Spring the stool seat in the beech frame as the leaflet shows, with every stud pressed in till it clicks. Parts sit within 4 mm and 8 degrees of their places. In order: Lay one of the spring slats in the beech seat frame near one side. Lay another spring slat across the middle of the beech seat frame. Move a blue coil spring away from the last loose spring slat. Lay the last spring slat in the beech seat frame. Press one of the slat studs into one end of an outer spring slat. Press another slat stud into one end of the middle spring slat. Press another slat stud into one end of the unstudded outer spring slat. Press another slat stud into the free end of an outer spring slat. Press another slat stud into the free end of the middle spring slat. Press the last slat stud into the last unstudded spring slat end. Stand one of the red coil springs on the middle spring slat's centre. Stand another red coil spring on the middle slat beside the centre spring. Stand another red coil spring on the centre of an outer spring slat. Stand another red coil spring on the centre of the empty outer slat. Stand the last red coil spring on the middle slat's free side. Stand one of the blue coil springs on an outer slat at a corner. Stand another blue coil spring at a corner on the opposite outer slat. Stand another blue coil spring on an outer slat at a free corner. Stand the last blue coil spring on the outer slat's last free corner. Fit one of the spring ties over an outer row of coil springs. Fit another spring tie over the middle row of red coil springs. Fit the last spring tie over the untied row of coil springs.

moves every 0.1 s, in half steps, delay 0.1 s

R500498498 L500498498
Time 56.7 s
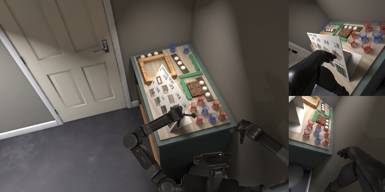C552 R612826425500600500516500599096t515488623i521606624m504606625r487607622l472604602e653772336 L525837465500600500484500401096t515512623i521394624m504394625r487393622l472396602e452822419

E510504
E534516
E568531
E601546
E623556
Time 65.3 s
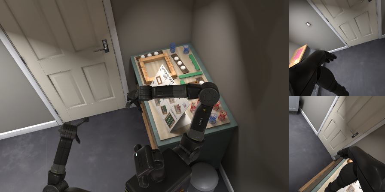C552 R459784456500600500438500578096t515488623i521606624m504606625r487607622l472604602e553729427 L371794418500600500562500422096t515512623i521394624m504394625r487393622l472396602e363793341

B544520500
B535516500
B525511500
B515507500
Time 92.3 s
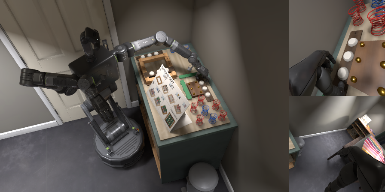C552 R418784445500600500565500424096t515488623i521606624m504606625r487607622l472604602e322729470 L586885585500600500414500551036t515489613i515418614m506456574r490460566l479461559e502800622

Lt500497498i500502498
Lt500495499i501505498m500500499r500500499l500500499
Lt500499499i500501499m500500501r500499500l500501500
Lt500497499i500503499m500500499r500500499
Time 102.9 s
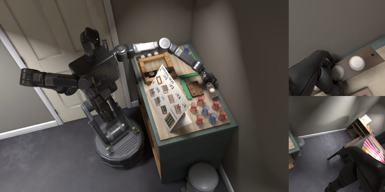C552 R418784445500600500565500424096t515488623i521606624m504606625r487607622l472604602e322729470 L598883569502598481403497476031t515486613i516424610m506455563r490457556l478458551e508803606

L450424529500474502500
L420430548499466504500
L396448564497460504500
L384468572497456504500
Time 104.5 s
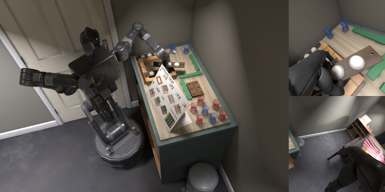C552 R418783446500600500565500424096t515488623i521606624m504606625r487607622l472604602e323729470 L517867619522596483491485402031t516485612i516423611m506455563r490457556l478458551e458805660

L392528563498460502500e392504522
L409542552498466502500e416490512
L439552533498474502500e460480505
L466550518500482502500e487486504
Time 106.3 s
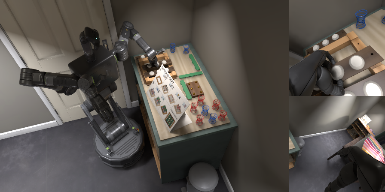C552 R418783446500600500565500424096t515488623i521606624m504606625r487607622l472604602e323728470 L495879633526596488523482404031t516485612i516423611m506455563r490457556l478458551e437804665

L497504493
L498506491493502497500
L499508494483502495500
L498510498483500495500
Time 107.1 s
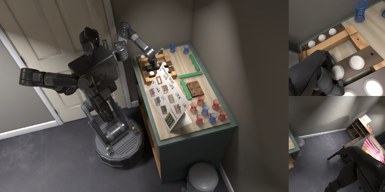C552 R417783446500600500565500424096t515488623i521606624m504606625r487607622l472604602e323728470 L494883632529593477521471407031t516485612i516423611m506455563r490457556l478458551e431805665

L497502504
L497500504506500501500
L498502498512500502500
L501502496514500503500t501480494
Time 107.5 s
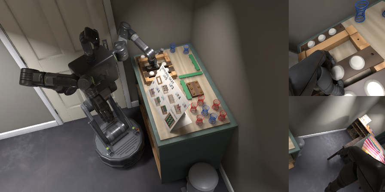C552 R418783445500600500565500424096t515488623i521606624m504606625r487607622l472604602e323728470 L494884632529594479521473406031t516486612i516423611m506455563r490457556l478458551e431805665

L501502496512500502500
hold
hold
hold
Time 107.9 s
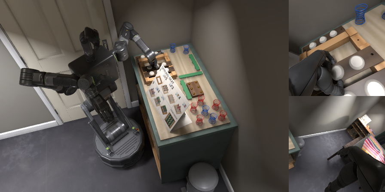C552 R418783446500600500565500424096t515488623i521606624m504606625r487607622l472604602e323728470 L494885632528595486521479404031t516486612i516423611m506455563r490457556l478458551e436805665

L500498498t500489498i501508499
L501494496t499500500i500501500
L501492496t500501502i500499502
L499490496i500499503
L498490498t500502504i500498504
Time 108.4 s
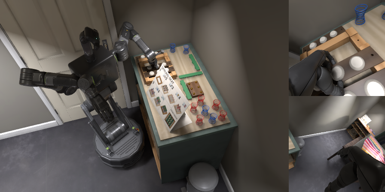C552 R418783446500600500565500424096t515488623i521606624m504606625r487607622l472604602e323728470 L494884632528595486521479405033t515487613i515422613m506455563r490457556l478458551e436805665

L500488498i500499504
L500472498i500499503
L500452498t500502501i500498502m500501504r500502504l501502503e484490501
L501438496t500502500i500497500m500501506r500501504l500501503e477488504
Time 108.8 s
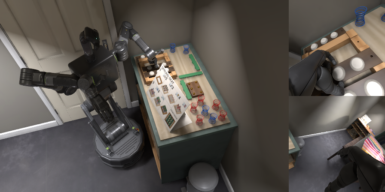C552 R418783446500600500565500424096t515488623i521606624m504606625r487607622l472604602e323728470 L494880632528595485521479405036t515489617i515420617m506455563r490457556l478458551e435804665

L499436496i500496500m500500506r500502507l501502506
L498436498m500500506l500501504
Re498500500 L500442498t500501500m500500506r500500503l500500503e491472502
L501464496r500500502l500500502e498476500
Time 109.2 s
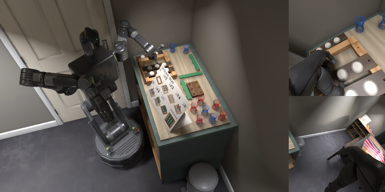C552 R418783446500600500565500424096t515488623i521606624m504606625r487607622l472604602e323729470 L494868632528595485521479405039t515490617i515416618m506456571r490459563l478460557e431801666

L501484496r500500502
hold
L500498498r500500502l501500501
hold
Lt500501500i500498501m500500501
Lt500505504i501493505m499499512
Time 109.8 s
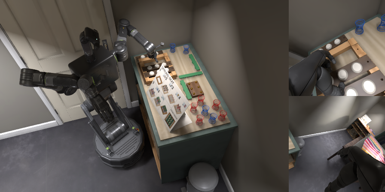C552 R418783446500600500565500424096t515488623i521606624m504606625r487607622l472604602e323729470 L494865632528595485521479405040t515491617i515416618m506456574r490459566l479460559e431798666

Lt502512507i504486507m498486535
Lt500516506i505483505m499463546
Lt499515502i506487501m501443536l500501501
Lt499509500i505494500m502452516
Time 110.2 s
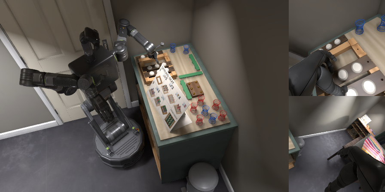C552 R418783446500600500565500424096t515488623i521606624m504606625r487607622l472604602e323729470 L494865632528595485521479405066t517503623i519400625m505443610r490459566l479460559e431798666

Lm501473502
Lm500490499
hold
hold
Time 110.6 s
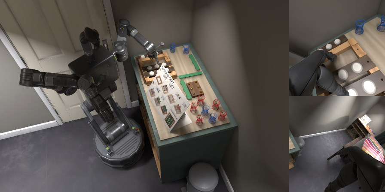C552 R418783446500600500565500424096t515488623i521606624m504606625r487607622l472604602e323729470 L494865632528595485521479405096t515512623i524394624m506395625r490459566l479461560e431798666

L517500519501500504500t499495501i500508501m500507500
L533502543503500507500t499490501i500514501m500513500
L552504571504500509500t500487501i500514500m500512500
L563504585506502509500t500487500i500511500m500512500e518492499
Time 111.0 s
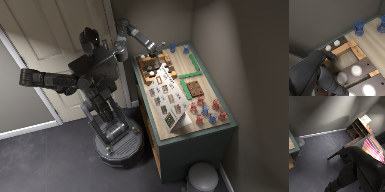C552 R418783445500600500565500424096t515488623i521606624m504606625r487607622l472604602e323729470 L497865636525596486522480404090t515507624i523403626m506401625r490459566l479461560e432797666

L569504595508502512500t500489500i500505500m500505500e531496498
L573506599510502514500t500495500i500505500m500505500e548496495
L573506599511502516500t500497500i500502500m500502500e554494494
L574506602511500516500t500488500i500506500m500507500r500500498l500499498
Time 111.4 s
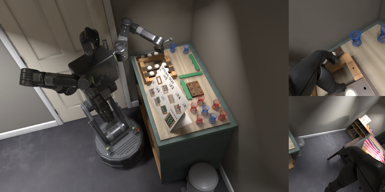C552 R418783446500600500565500424096t515488623i521606624m504606625r487607622l472604602e323729470 L510867655517598490522486403066t515493624i523413625m506411625r490459566l479461560e438796665

L574504602510500514500t500499500i500501500m501500500r500501500l500499500
L573504599510500514500t500491500i500505500m500505500r500500499l500500499
L564504590510500512500t500505500i500498500m500499500r500500501l500500501
L556504578508500510500
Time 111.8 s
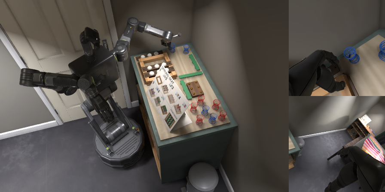C552 R418783446500600500565500424096t515488623i521606624m504606625r487607622l472604602e323729470 L524869676506600495523494403056t515487625i523417625m506415625r490460566l479461559e452795663

L545502564507500505500m500499500
L536500548505500505500
L519498526
hold
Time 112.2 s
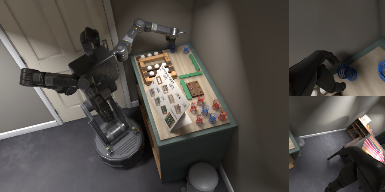C552 R418783446500600500565500424096t515488623i521606624m504606625r487607622l472604602e322729470 L533870690500600499523499403061t515491625i523415625m506415625r490460566l478461560e464796658

hold
hold
hold
L501516494502502498500
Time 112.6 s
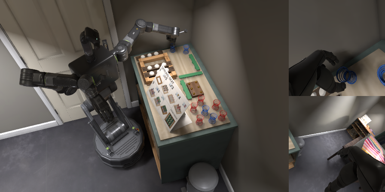C552 R418783446500600500565500424096t515488623i521606624m504606625r487607622l472604602e322729470 L534870691499600499523500403061t515491625i523415625m506415625r490460566l478461560e465796658

L502532492
L502536492e509516498
L501528496
L500520498
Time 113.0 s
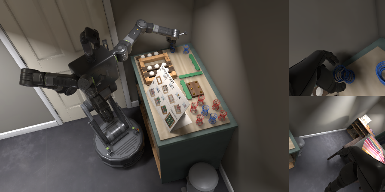C552 R418783446500600500565500424096t515488623i521606624m504606625r487607622l472604602e323729470 L534875691500600500522500402061t515491625i523415625m506415625r490460566l478461560e466798657

L498514498
hold
hold
hold
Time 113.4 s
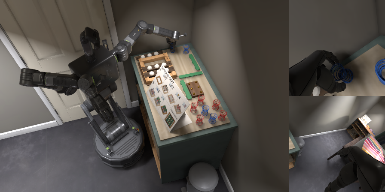C552 R418783446500600500565500424096t515488623i521606624m504606625r487607622l472604602e322729470 L534879691500600500522500403061t515491625i523415625m506415625r490460566l478461560e467799657

Lt500494500i500506500m500506500
Lt500489500i500511500m500511500
Lt500488500i500511500m500511500
Lt500496500i500501500m500501500r500500499l501500499
Lt501492498i500503499m500503499r500500497l501500498
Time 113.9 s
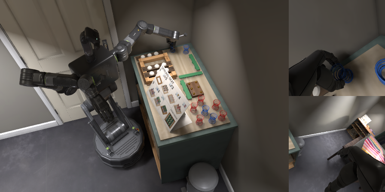C552 R418783446500600500565500424096t515488623i521606624m504606625r487607622l472604602e322729470 L534878691500600500522500403043t515482625i523425625m506425625r490460566l478461560e467799657

Lt501486497i499506499m500505498l501500497
Lm500507498r500500497
L500492498t500488498i499508499m500508498r500500497l500500498
L501482496t500488498r500500497l500500498
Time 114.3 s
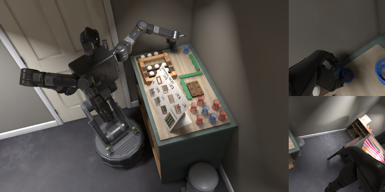C552 R418783446500600500565500424096t515488623i521606624m504606625r487607622l472604602e322729470 L534879691500600500522500403040t516479624i523425625m506424625r490460563l479461557e467799657

L501466496500502500500r500500497l500500498
L505452485500508500500t500487498r500500497l500499498
L512444468500514500500
L525456442502524500500r500499497l500499498
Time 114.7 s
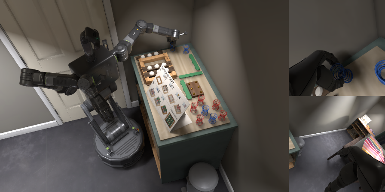C552 R418783446500600500565500424096t515488623i521606624m504606625r487607622l472604602e322729470 L535873690500600500520500402039t515480624i523426625m506425625r490460560l479460554e465797658

L539480414500534500500
L548498397500542500500
L551506392500544500500m500507499r499499499l500499498e525508488
L548508399500540500500
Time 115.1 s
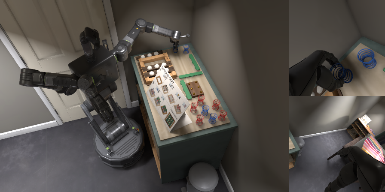C552 R418783446500600500565500424096t515488623i521606624m504606625r487607622l472604602e323729470 L541868675500600500499500400039t515480624i523426625m506425625r491459557l479459552e466795657

L542510410500532500500
L532512429500524500500r500498499
L525516446500518500500
L515514466500512500500
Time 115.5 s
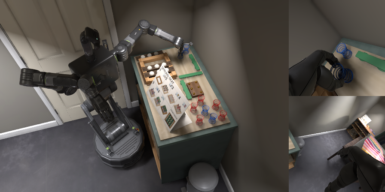C552 R418783446500600500565500424096t515488623i521606624m504606625r487607622l472604602e322729470 L550871658500600501476501403039t515480624i523426625m506425625r490458556l478458551e472796654

L505508483
hold
hold
hold
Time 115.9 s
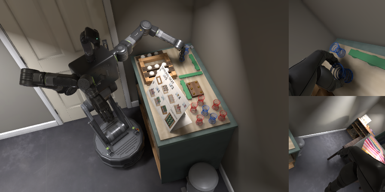C552 R418783446500600500565500424096t515488623i521606624m504606625r487607622l472604602e322729470 L552873654500600501471501404039t515480624i523426625m506425625r490457556l478458551e474796653

L500506498
L502516498
L503520496
L501518496
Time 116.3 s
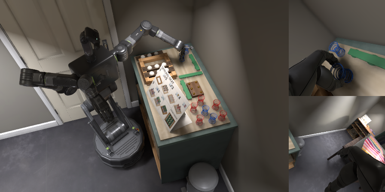C552 R418783446500600500565500424096t515488623i521606624m504606625r487607622l472604602e322729470 L552876654500600501471501404039t515480624i523426625m506425625r490457556l478458551e475796652

L498514498
L500510498
L500504498
hold
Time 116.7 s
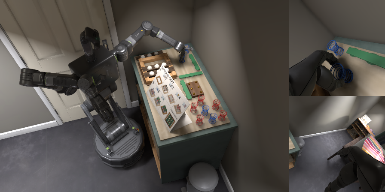C552 R418783446500600500565500424096t515488623i521606624m504606625r487607622l472604602e322729470 L552879654500600501471501404039t515480624i523426625m506425625r490457556l478458551e476796651

hold
Lt500490498i500505499m500505498
Lt500497500i500502500m500502500
Lt500501500i500499500m500499500
Lt500501500i500498500m500499500
Lt500501500i500498500m500498500
Lt500502500i500497500m500497500
Lt500506500i500494500m500494500r500501501l500501501
Lt500509500i500492500m500492500r500501502
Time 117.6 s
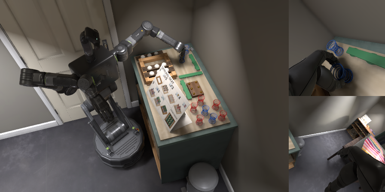C552 R418783446500600500565500424096t515488623i521606624m504606625r487607622l472604602e322729470 L552879654500600501471501404044t515483624i524424625m506423625r490457556l478458551e477797651

Lr500502506l501502505
Lr500501504l501501504
Lr500501506l501502504
Li500499500r500501505l500501504
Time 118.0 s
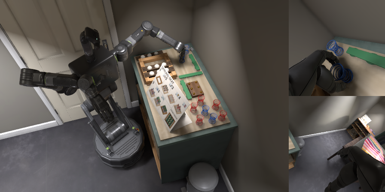C552 R418783446500600500565500424096t515488623i521606624m504606625r487607622l472604602e322729470 L552879654500600501471501404060t515491624i524416625m506415625r490459561l479460555e477797651

Lr500502503l500500504
L498494498r500500502
L498488498r500500501
L498468498
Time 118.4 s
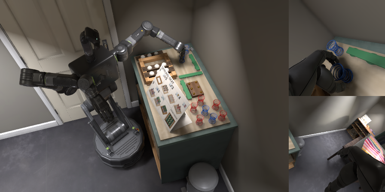C552 R418783446500600500565500424096t515488623i521606624m504606625r487607622l472604602e322729470 L552879654500600501471501404061t515492624i524415625m506415625r490460565l478461559e476796651

L501446496
L501432496
L500434498e484504511
L498456498e491504506
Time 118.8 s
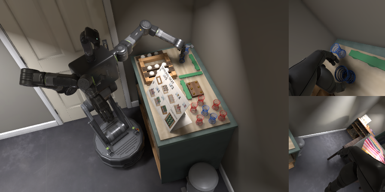C552 R418783446500600500565500424096t515488623i521606624m504606625r487607622l472604602e322729470 L552870654500600501471501404061t515492624i524415625m506415625r490460566l478461559e474796653

hold
hold
L501500496
L501498496
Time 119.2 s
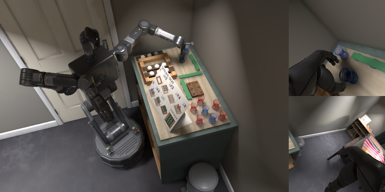C552 R418783446500600500565500424096t515488623i521606624m504606625r487607622l472604602e322729470 L552865654500600501471501404061t515492624i524415625m506415625r490460566l478461559e472796654

Li499499500m500501500
Lt500505501i498494501m499510498
Lt500512501i495486501m499532479
Lt500517499i494484499m500538461
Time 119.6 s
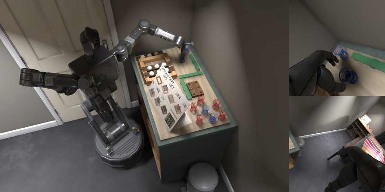C552 R418783446500600500565500424096t515488623i521606624m504606625r487607622l472604602e322729470 L552865654500600501471501404063t515495625i522411626m506422624r490460566l478461559e472796654

Lt501515497i494487497m500526456
Lt500509498m501510471
hold
Lm500501496
